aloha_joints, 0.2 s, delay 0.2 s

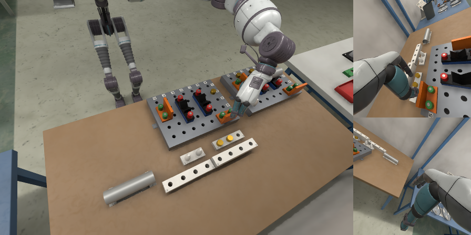R joints 93 89 -29 131 -95 87 -139, 543 -404 316, 0 0 -100, 100 0 0, 119, tips 21 -14 152, 30 130 154, 6 130 155. L joints 129 48 -95 62 118 -60 -44, 939 366 159, 4 -1 -100, -64 77 -4, 24, tips 22 -27 153, 22 -89 155, 9 -54 93. Torso joints 352. Base. Camera 1169 -41 674, -45 27 -85, 38 92 9
[2.244, 0.833, -1.664, 1.076, 2.067, -1.040, -0.761, 0.20, 0.022, -0.027, 0.153, 0.022, -0.089, 0.155, 0.009, -0.054, 0.093, 1.624, 1.550, -0.503, 2.283, -1.651, 1.510, -2.419, 1.00, 0.021, -0.014, 0.152, 0.030, 0.130, 0.154, 0.006, 0.130, 0.155, 0.352, 0.000, 0.000, 0.000]

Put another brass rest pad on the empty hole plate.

[2.150, 0.657, -1.628, 0.768, 2.127, -1.062, -0.911, 0.20, 0.022, -0.027, 0.153, 0.022, -0.089, 0.155, 0.009, -0.054, 0.093, 1.626, 1.551, -0.502, 2.282, -1.647, 1.511, -2.420, 1.00, 0.021, -0.014, 0.152, 0.030, 0.130, 0.154, 0.006, 0.130, 0.155, 0.350, 0.000, 0.000, 0.000]
